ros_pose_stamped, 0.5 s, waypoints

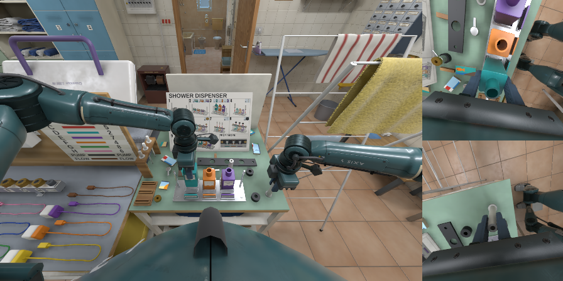R 379 -239 73, 0 0 -100, -100 1 0, 17. L 411 74 135, 0 0 -100, -100 -1 0, 47. Base. Head 0 44. Camera 112 0 565, 72 0 -69, 0 -100 0
right_pose: {position: {x: 0.3792, y: -0.2392, z: 0.0727}, orientation: {x: 0.702, y: -0.712, z: 0.001, w: 0.000}}
right_gripper: {position: 0.0172}
left_pose: {position: {x: 0.4113, y: 0.0737, z: 0.1348}, orientation: {x: -0.709, y: 0.705, z: 0.002, w: 0.000}}
left_gripper: {position: 0.0471}
base: {forward: 0.0000, left: 0.0000, turn_left: 0.000}
head: {pan: -0.002, tilt: 0.760}

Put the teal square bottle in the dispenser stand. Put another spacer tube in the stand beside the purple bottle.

right_pose: {position: {x: 0.3791, y: -0.2391, z: 0.0730}, orientation: {x: 0.702, y: -0.712, z: 0.000, w: 0.000}}
right_gripper: {position: 0.0113}
left_pose: {position: {x: 0.4109, y: 0.0760, z: 0.1120}, orientation: {x: -0.705, y: 0.709, z: 0.002, w: 0.001}}
left_gripper: {position: 0.0422}
base: {forward: -0.0002, left: -0.0001, turn_left: 0.000}
